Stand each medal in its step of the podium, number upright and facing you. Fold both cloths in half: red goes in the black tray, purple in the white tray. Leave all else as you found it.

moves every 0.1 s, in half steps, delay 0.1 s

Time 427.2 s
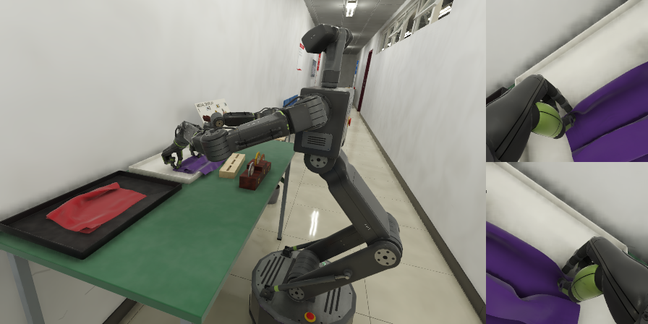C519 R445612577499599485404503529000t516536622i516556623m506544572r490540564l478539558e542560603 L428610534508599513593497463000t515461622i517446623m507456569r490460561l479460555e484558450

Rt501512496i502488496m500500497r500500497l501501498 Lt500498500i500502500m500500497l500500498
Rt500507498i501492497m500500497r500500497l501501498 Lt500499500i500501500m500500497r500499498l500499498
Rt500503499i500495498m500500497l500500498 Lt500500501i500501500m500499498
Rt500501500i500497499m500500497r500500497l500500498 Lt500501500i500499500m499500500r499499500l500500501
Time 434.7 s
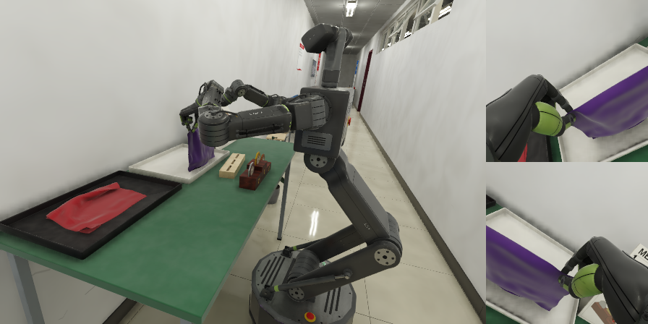C519 R462568574483598489404486525000t516540623i516554625m507545563r490543556l478542551e552545620 L446566530492598519593514465000t515461623i516446625m507455563r490457556l478458551e483543438

R458548516505500515500 L458548516506500514500e504526504
R457550518505500515500 L458548516506500514500e503524508
R457548518504500514500 L457548515505500515500e503526511
R460550515502500513500 L460552515505500513500
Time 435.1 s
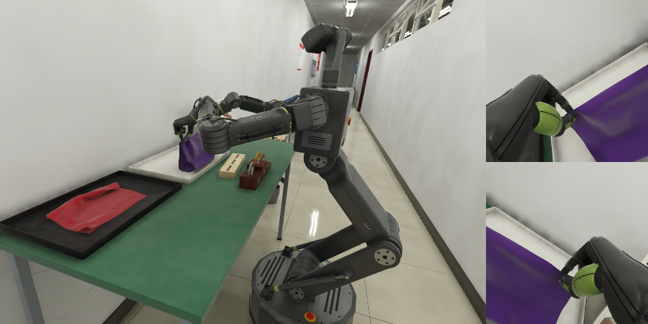C519 R452579578473596492406476524000t516540623i516554625m507545563r490543556l478542551e552552618 L437577534483596522591524466000t516461623i516446625m507455563r490457556l478458551e483549439

R460550515502500513500 L460550515505500513500
R461552516503502511500 L460552515503500511500
R461552516503502511500 L461554516503500508500
R462552515502500510500 L462552515503500508500
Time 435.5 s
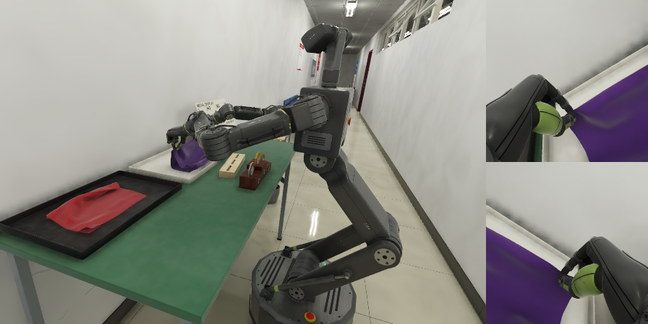C519 R442591581466594494408468524000t516540623i516554625m507545563r490543556l478542551e550559614 L427589537475594525588533466000t515461623i516445625m507455563r490457556l478458551e484556443

R462552515502500510500 L462552515505500510500
R458550516502500510500 L460550515505500510500
R457546518503500508500 L457544515503500508500e502522537
R451532521 L451532518e495506544
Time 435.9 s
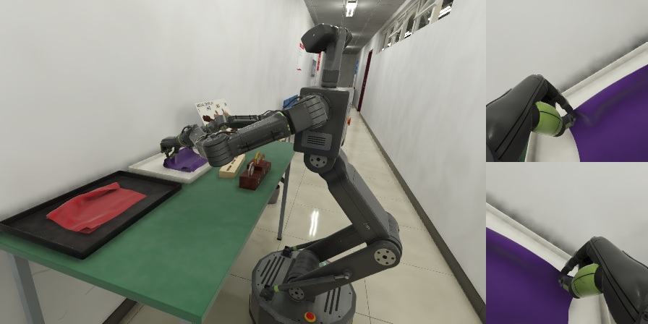C519 R433603584460591495411462523000t516540623i516554625m507545563r490543556l478542551e547564607 L418601541470591528586539467000t516461623i516445625m507455563r490457556l478458551e486562449

R450518519500500503500 L450520519
R457506515 L458508516
R474502511 L472502510
R488494508 L487496505
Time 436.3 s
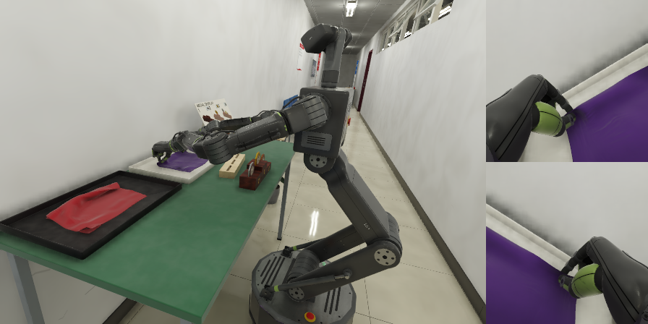C519 R422609588458591495411460523000t516540623i516554625m507545563r490543556l478542551e539562596 L407607544468591528586540467000t516460623i516445625m507455563r490457556l478458551e484563458

hold
hold
L503498500
hold
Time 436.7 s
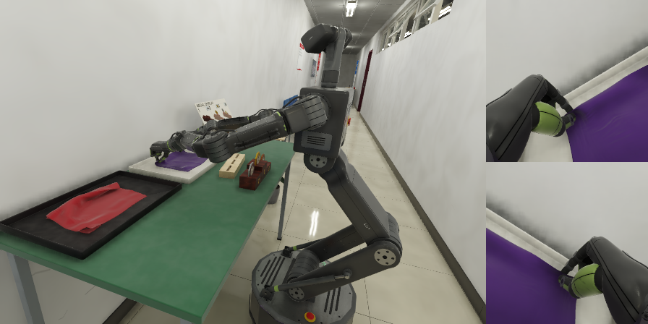C519 R420608589457590496411459523000t516540623i516554625m507545563r490543556l478542551e537560593 L405607545468590528585540467000t515460623i516445625m507455563r490457556l478458551e484563460

hold
hold
R501496501t500503499i501495498 L500494500t500495499i501506498m500500501
R499492501t499481504i499517504m500499505r500499502l501498502 L497492503t499517504i499483504m500500502r500501504l500500501
R496488502t499460503i497539502m500499509r500498505l500499504 L494490503t500539503i498461502m500500506r500504506l500501504
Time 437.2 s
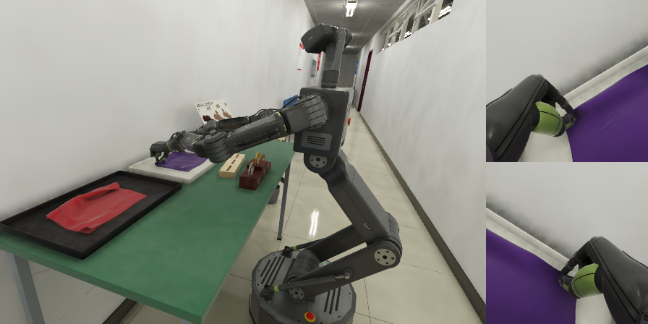C519 R420608589457590496411459523000t516540623i516555625m507545563r490543556l478542551e537560593 L405607545468590528586540468000t515461623i516445625m507455563r490457556l478458551e484563460

R496486502t500454499i498542500m500499506r500498509l500498505 L494486503t500546499i498457499m500501506r500502505l501502505
R497482500t500466496i500533496 L494480503t500535496i500467495
R500476503t500481496m500500504l500500502 L499478501t500525494m499500505r500500502l500500502
R504468501t500492498r500500502l501500502 L503470500t500515495m499500505r500500502l500500502
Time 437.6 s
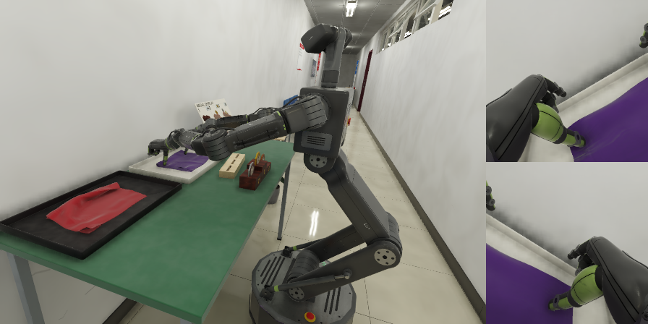C519 R418606589458590496411460523061t515495625i514599626m507544570r490540564l478539556e535558592 L403604546468590528586540468060t515504625i514401626m507456569r490460562l478460556e483561461

R513460498t500498499 L508460497t500503499m500500504r500500502
R521442495l500500502e515482543 L517442494t500497501r500500502
R528424496t500501500l500500502e520474553 L522424488r500500502l500500501
R539416492e525476555 L533416484e493464464
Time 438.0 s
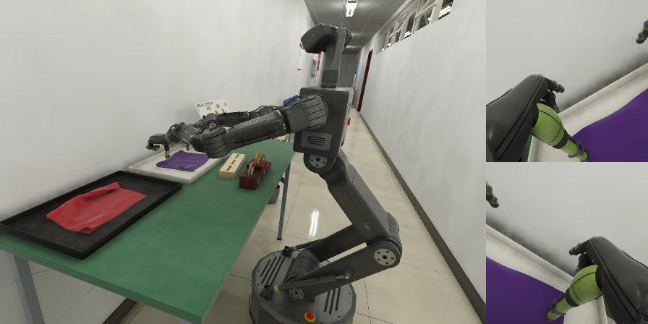C519 R420598589457590496412459523072t515487622i515604624m507544574r490540566l479539558e537555598 L404596545468590528585541468075t515515622i515394624m506456574r490460565l478460558e482558458

R550418489499502499500e529478554 L543418477e494462456
R563422487498504490500 L555426469495502493500l501501501
R573432482498506482500 L563434463489504485500
R583442480498506479500 L572442460488504481500
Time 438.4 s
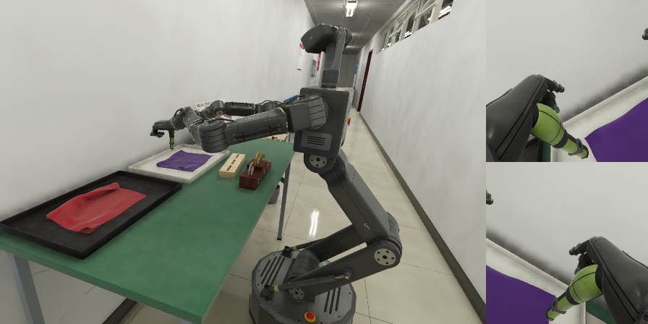C519 R430581587459591496411461525071t515488623i515604624m507544574r490540566l478539560e543550610 L413579540469591527586539467072t515513623i515394624m506456574r490460566l478460559e481550448

R588450480496506478500 L579450455488504481500
R591452480496506478500e521468530 L580456454489506482500
R590454479498506479500e515462525 L579456455489506482500
R585456480498506479500 L576458458488504484500e508466467
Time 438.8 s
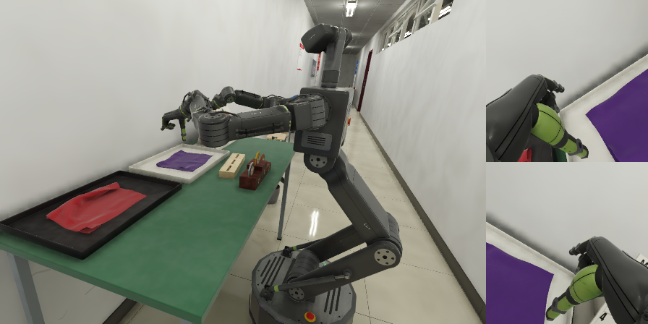C519 R448569583473596496408475530071t515488623i515604624m507544574r490540566l478539560e549544618 L429569530482596520589525461072t515513623i515394624m506456574r490460566l479461560e483543438

R578462482496506480500 L570462461489504485500e509470473
R560468487496504486500 L552468472492504488500e507476477
R541482491499502489500 L536480481495502490500
R520490496 L518490492497500494500
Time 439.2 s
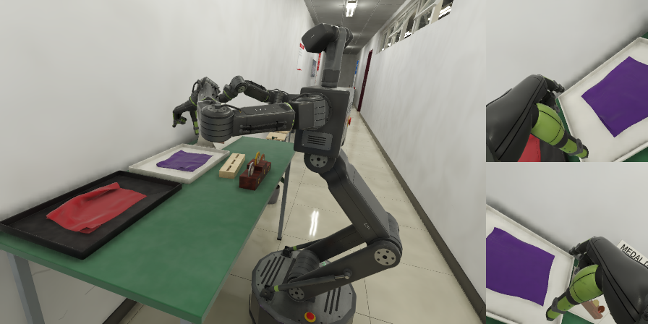C519 R464561580485599496407487534071t515488623i515604624m507544574r490540566l478539560e552537622 L444561521492599514589513457072t515513623i515394624m506456574r490460566l479461560e485537431

R507494498 L506494497
R503498500499500499500
hold
hold
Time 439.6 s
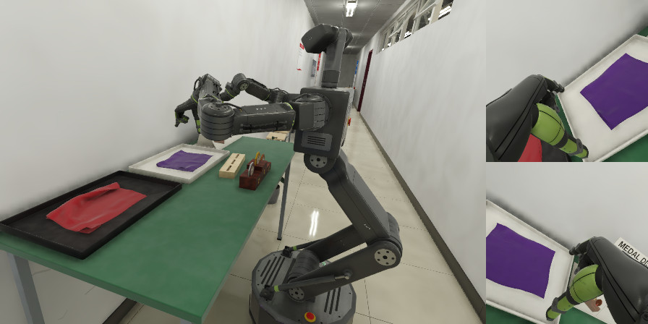C519 R467560579487599496407490535071t515488623i515604624m507544574r490540566l478539560e552536622 L446560520494599513590510457072t515513623i515394624m506456574r490460566l479461560e485536430

hold
hold
hold
hold
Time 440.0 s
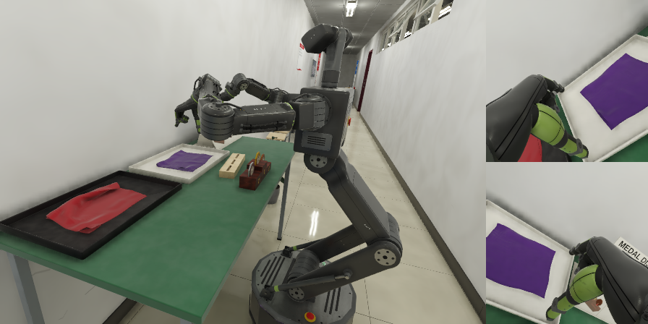C519 R467560579488599495407490535071t515488623i515604624m507544574r490540566l478539560e552536622 L446560520494599513590510457072t515513623i515394624m506456574r490460566l479461560e485536430

hold
hold
hold
hold
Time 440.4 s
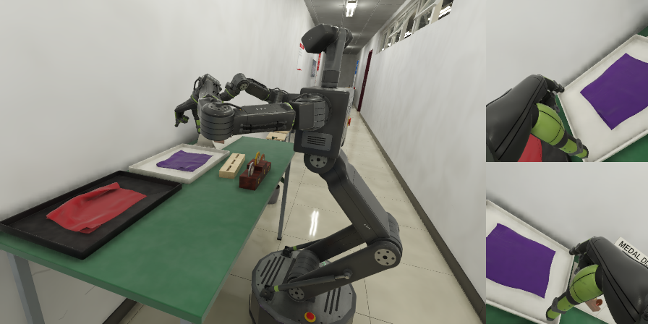C519 R467560579488599495407490535071t515488623i515604624m507544574r490540566l478539560e552536622 L446560520494599513590510457072t515513623i515394624m506456574r490460566l479461560e485536430

done
